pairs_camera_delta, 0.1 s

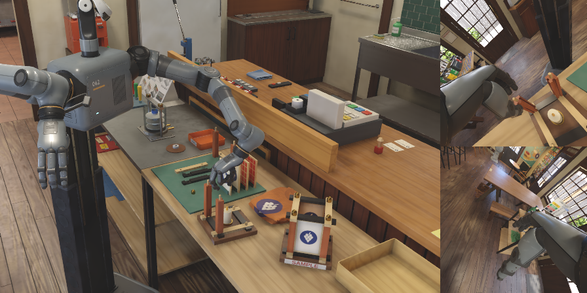R -407 65 1186, -2 90 44, 17 44 -88, 96, tips 17 -13 122, 29 106 123, 6 107 125, -18 107 121. L 11 142 1748, -2 88 47, 92 -16 35, 35, tips 16 -21 123, 26 -73 125, 6 -72 124, -13 -40 67. Base. Camera 1149, 2 -89 -45

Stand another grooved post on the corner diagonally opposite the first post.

R: position x=+1 y=-1 z=+1 rotation rx=-0.1 ry=+0.0 rz=+0.0 | L: position x=+23 y=-24 z=+41 rotation rx=-0.4 ry=-0.6 rz=+0.0 thumb thumb_x=+0 thumb_y=+1 thumb_z=+0 index index_x=+0 index_y=+0 index_z=+0 middle middle_x=+0 middle_y=+0 middle_z=+0 ring ring_x=+0 ring_y=+0 ring_z=-1 | base forward=+0 left=+0 turn_left=+0.0
